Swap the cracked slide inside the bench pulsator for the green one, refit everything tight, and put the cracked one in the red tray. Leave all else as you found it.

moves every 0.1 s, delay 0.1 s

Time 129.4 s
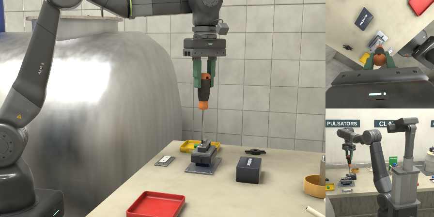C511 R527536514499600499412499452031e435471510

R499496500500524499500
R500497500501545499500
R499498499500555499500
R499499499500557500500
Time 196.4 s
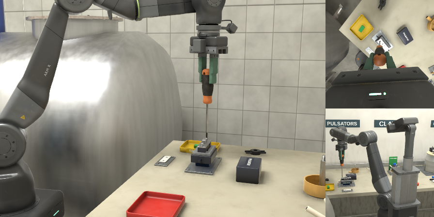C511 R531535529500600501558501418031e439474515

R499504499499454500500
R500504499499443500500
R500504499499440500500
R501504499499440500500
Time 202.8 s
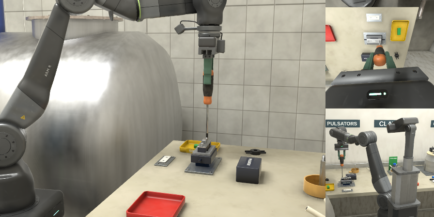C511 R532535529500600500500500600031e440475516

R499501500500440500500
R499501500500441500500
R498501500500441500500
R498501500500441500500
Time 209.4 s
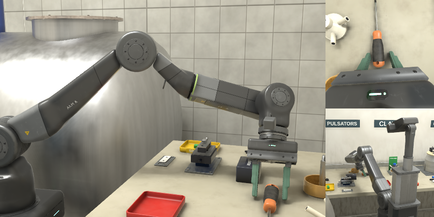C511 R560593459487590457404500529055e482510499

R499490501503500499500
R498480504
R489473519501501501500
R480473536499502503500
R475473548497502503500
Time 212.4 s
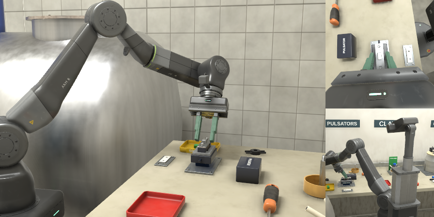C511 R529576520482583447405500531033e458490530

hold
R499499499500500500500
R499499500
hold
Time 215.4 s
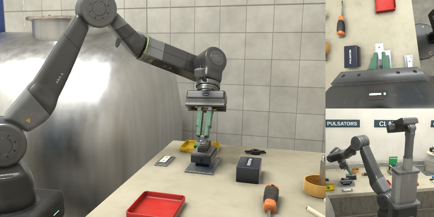C511 R526570506486585448405503530011e451482522

R488528452499500502500
R488533459499500503500
R491529470499500503500
R494519480499500502500
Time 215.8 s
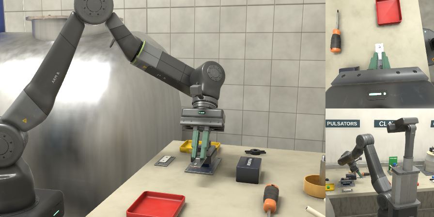C511 R521581485484584448405501531011e453482513

R497509490
hold
hold
hold
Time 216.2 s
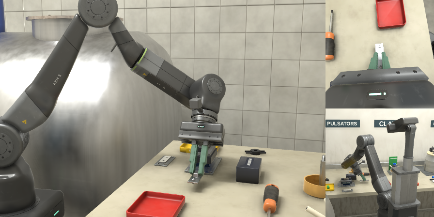C511 R520586480483583447405500530011e456483511

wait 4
R499506500
R499513500
R499514500
R499511500
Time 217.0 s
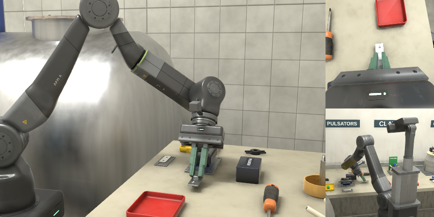C511 R520590480483583447405500531011e458485512

R499505500
hold
hold
R499500499501500500529
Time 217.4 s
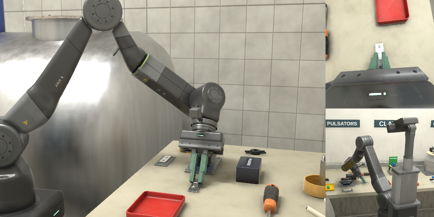C511 R520592480483583447405500531011e459486512

hold
R499499500
hold
hold
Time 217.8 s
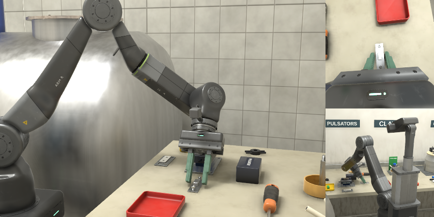C511 R520592480483584448405500531039e459486512

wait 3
R499488500
R500477503
R504470520499500500500
R509469539
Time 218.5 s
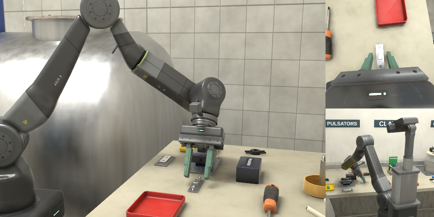C511 R520588480483584448405500531040e456484512

R511469551
R511471555500499499500
R512476555
R511482553501501500500
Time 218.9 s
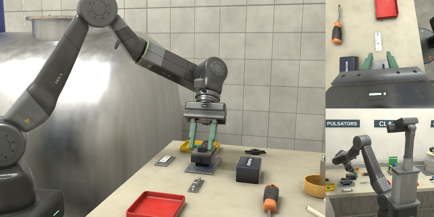C511 R525573504484583447404501529040e453484523

R508489541
R505493527
R502496513
hold
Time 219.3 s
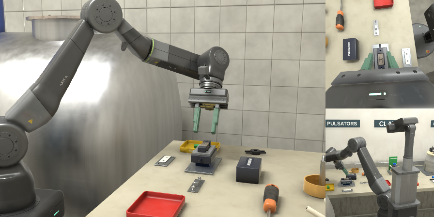C511 R529569520483583447405500531040e455487529

hold
hold
hold
hold
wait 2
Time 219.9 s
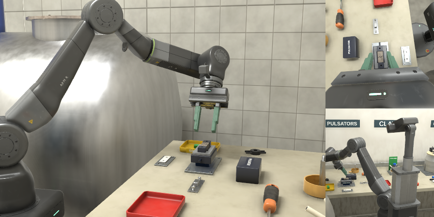C511 R529569520483583448405500531040e455487529

hold
R498505498
R498511498
R499517499
R499519499
R499517499
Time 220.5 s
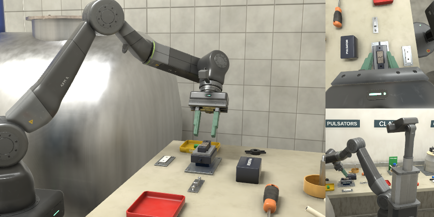C511 R529573520483583448405500531040e457488529

R499511499500500500500
R499505500
hold
hold
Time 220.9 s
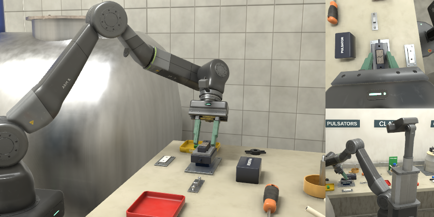C511 R529579520483583447405500531040e458490530

hold
R499499499500500500460
hold
hold
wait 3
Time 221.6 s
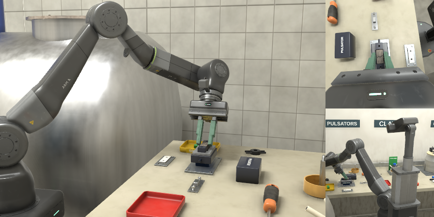C511 R529579520483583447405500531019e458490530

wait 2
R498490498
R496482493500499500500
R489482476500497500500
R480488455498494500500
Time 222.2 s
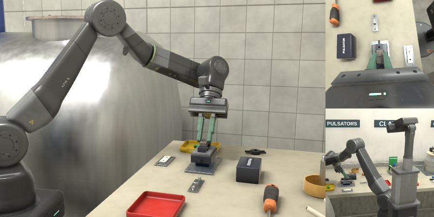C511 R528576519484584448405500530019e457488529

R476495446499493500500
R476499445499493500500
R476503444499493500500
R475506445499493501500
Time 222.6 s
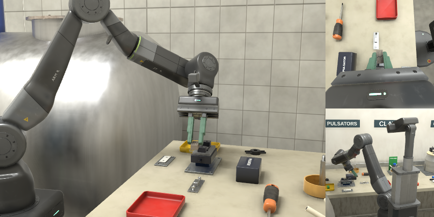C511 R519573498488583445402500521019e447479518

R475508445500494501500
R475508445500495501500
R475508445500496500500
R475508446500496500500
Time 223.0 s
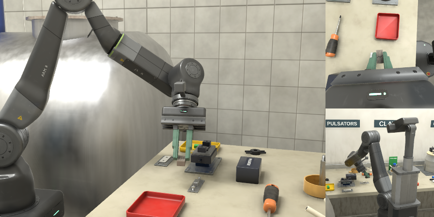C511 R508577471493583444401499511019e439473505

R476507448501497500500
R478507452501498499500
R483505463500498499500
R488503476
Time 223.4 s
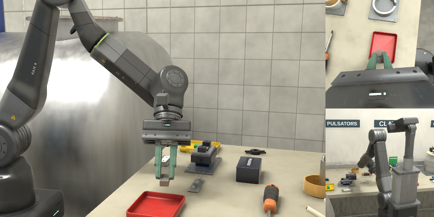C511 R498580449495584445400499507019e434470497

R494501489
hold
hold
hold
